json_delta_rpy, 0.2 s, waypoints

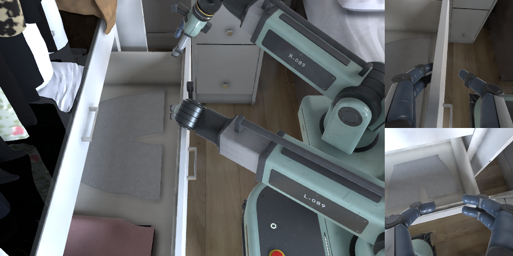R 511 -462 629, 49 -12 -86, -19 -98 3, 45, tips 0 -32 130, 12 30 131, -12 30 131. L 462 -283 528, 1 -67 -74, -100 -1 -1, 44, tips 0 27 146, 12 -33 148, -12 -33 148. Camera 437 457 1383, 2 -62 -78, -100 -2 -1

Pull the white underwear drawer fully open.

{"right": {"position": {"x": -0.3, "y": -0.1, "z": 0.1}, "rotation": {"roll": 0.0, "pitch": 0.1, "yaw": 0.0}, "thumb": {"thumb_x": 0.0, "thumb_y": -0.1, "thumb_z": -0.1}, "index": {"index_x": 0.0, "index_y": 0.3, "index_z": 0.1}, "middle": {"middle_x": 0.0, "middle_y": 0.3, "middle_z": 0.1}}, "left": {"position": {"x": -58.3, "y": 1.3, "z": -0.9}, "rotation": {"roll": 0.2, "pitch": 0.4, "yaw": -0.4}, "grip": 0.20, "thumb": {"thumb_x": 0.0, "thumb_y": 0.1, "thumb_z": 0.0}, "index": {"index_x": 0.0, "index_y": 12.0, "index_z": -2.0}, "middle": {"middle_x": 0.0, "middle_y": 12.0, "middle_z": -2.0}}}
